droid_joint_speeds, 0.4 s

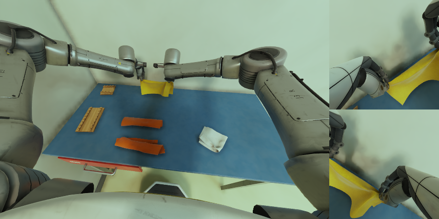R joints 90 25 -93 80 56 -63 88, 773 44 278, 0 0 -100, 100 -1 0, 0, tips 18 46 132, 25 60 135, 7 60 134, -11 56 131. L joints 91 57 -107 95 58 -43 78, 775 241 278, -1 1 -100, -100 0 1, 0, tips 18 -46 132, 25 -60 135, 6 -59 134, -11 -56 132. Torso joints 791. Base. Head 6 50. Camera 134 10 736, 63 7 -77, 11 -99 0

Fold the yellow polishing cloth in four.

[-0.09, 0.35, -0.01, 0.11, -0.01, 0.17, -0.20, 1.00, 0.000, 0.000, 0.000, 0.000, 0.000, 0.000, 0.000, 0.000, 0.000, 0.000, 0.000, 0.000, 0.08, -0.42, 0.01, -0.24, 0.07, -0.12, 0.17, 1.00, 0.000, 0.000, 0.000, 0.000, 0.000, 0.000, 0.000, 0.000, 0.000, 0.000, 0.000, 0.000, 0.002, 0.000, 0.000, 0.000, 0.00, 0.00]
